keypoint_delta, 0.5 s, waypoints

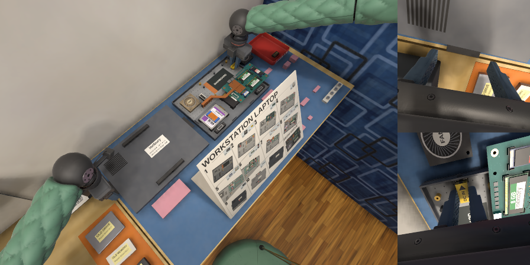R 140 757 691, 1 100 0, 72 0 -70, 17. L -319 727 145, 0 100 0, 71 0 -70, 80. Base. Camera 793, -2 90 43, 100 2 0

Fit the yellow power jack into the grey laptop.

R499510499514499490490499513 L500499500500500499500500499 B500500500
